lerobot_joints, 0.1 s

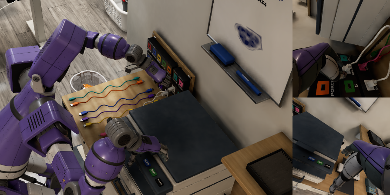R joints 62 87 31 99 -89 115 -172, 340 -482 459, 0 0 -100, 100 0 0, 96, tips 15 -12 123, 21 106 124, 4 106 125, -13 107 122. L joints 114 39 -87 85 77 -31 -38, 691 83 194, 63 4 -78, -22 97 -12, 6, tips 16 -32 123, 16 -62 125, 6 -44 73, -10 -40 65. Torso joints 363. Base. Camera -61 -1308 1675, 30 64 -71, 92 -38 4
{"right_j1.pos": 61.8, "right_j2.pos": 87.4, "right_j3.pos": 30.9, "right_j4.pos": 98.8, "right_j5.pos": -88.8, "right_j6.pos": 114.7, "right_j7.pos": -171.8, "right_grip.pos": 100, "right_thumb_x.pos": 14.9, "right_thumb_y.pos": -12.0, "right_thumb_z.pos": 123.1, "right_index_x.pos": 21.1, "right_index_y.pos": 105.6, "right_index_z.pos": 124.2, "right_middle_x.pos": 3.9, "right_middle_y.pos": 106.3, "right_middle_z.pos": 125.3, "right_ring_x.pos": -12.5, "right_ring_y.pos": 106.7, "right_ring_z.pos": 121.6, "left_j1.pos": 114.3, "left_j2.pos": 39.0, "left_j3.pos": -87.5, "left_j4.pos": 85.0, "left_j5.pos": 76.9, "left_j6.pos": -31.3, "left_j7.pos": -38.0, "left_grip.pos": 6, "left_thumb_x.pos": 15.6, "left_thumb_y.pos": -31.6, "left_thumb_z.pos": 123.2, "left_index_x.pos": 16.0, "left_index_y.pos": -61.5, "left_index_z.pos": 124.6, "left_middle_x.pos": 6.3, "left_middle_y.pos": -43.5, "left_middle_z.pos": 73.2, "left_ring_x.pos": -9.9, "left_ring_y.pos": -40.0, "left_ring_z.pos": 65.3, "t1.pos": 363.5, "forward.pos": 0.0, "left.pos": 0.0, "turn_left.pos": 0.0}

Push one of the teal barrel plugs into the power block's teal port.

{"right_j1.pos": 61.8, "right_j2.pos": 87.5, "right_j3.pos": 30.9, "right_j4.pos": 98.8, "right_j5.pos": -88.7, "right_j6.pos": 114.7, "right_j7.pos": -171.7, "right_grip.pos": 100, "right_thumb_x.pos": 14.9, "right_thumb_y.pos": -12.0, "right_thumb_z.pos": 123.1, "right_index_x.pos": 21.1, "right_index_y.pos": 105.6, "right_index_z.pos": 124.3, "right_middle_x.pos": 3.9, "right_middle_y.pos": 106.3, "right_middle_z.pos": 125.3, "right_ring_x.pos": -12.6, "right_ring_y.pos": 106.7, "right_ring_z.pos": 121.6, "left_j1.pos": 114.9, "left_j2.pos": 44.4, "left_j3.pos": -88.3, "left_j4.pos": 87.0, "left_j5.pos": 83.4, "left_j6.pos": -30.6, "left_j7.pos": -46.2, "left_grip.pos": 14, "left_thumb_x.pos": 15.2, "left_thumb_y.pos": -26.5, "left_thumb_z.pos": 124.3, "left_index_x.pos": 15.5, "left_index_y.pos": -66.7, "left_index_z.pos": 125.7, "left_middle_x.pos": 6.1, "left_middle_y.pos": -43.9, "left_middle_z.pos": 73.6, "left_ring_x.pos": -10.0, "left_ring_y.pos": -40.0, "left_ring_z.pos": 65.7, "t1.pos": 363.2, "forward.pos": 0.2, "left.pos": 0.0, "turn_left.pos": 0.0}
